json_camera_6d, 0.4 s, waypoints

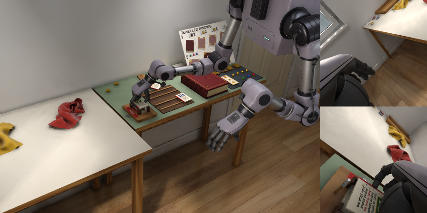R -111 -15 1797, -9 78 62, -88 23 -42, 34, tips 15 13 113, 24 80 115, 5 44 63, -12 42 56, -28 39 51. L 241 133 1270, -4 83 55, 94 -16 31, 96, tips 15 12 123, 26 -105 124, 5 -106 125, -16 -106 122, -40 -102 103. Base. Camera 1039, 4 -83 -55
{"right": {"position": [-0.111, -0.015, 1.797], "rotation": [0.466, 0.588, -0.661, -0.880, 0.229, -0.417], "gripper": 0.034, "thumb": [0.015, 0.013, 0.113], "index": [0.024, 0.080, 0.115], "middle": [0.005, 0.044, 0.063], "ring": [-0.012, 0.042, 0.056], "little": [-0.028, 0.039, 0.051]}, "left": {"position": [0.241, 0.133, 1.270], "rotation": [-0.351, -0.528, 0.773, 0.935, -0.163, 0.313], "gripper": 0.096, "thumb": [0.015, 0.012, 0.123], "index": [0.026, -0.105, 0.124], "middle": [0.005, -0.106, 0.125], "ring": [-0.016, -0.106, 0.122], "little": [-0.040, -0.102, 0.103]}, "base": [0.000, 0.000, 0.000]}

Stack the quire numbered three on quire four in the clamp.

{"right": {"position": [-0.112, 0.004, 1.810], "rotation": [0.462, 0.587, -0.664, -0.882, 0.226, -0.414], "gripper": 0.018, "thumb": [0.018, 0.031, 0.110], "index": [0.023, 0.062, 0.109], "middle": [0.005, 0.044, 0.063], "ring": [-0.012, 0.043, 0.055], "little": [-0.027, 0.039, 0.051]}, "left": {"position": [0.241, 0.133, 1.270], "rotation": [-0.351, -0.529, 0.773, 0.936, -0.163, 0.313], "gripper": 0.096, "thumb": [0.015, 0.012, 0.123], "index": [0.026, -0.105, 0.124], "middle": [0.005, -0.106, 0.125], "ring": [-0.016, -0.106, 0.122], "little": [-0.040, -0.102, 0.103]}, "base": [0.000, 0.000, 0.000]}
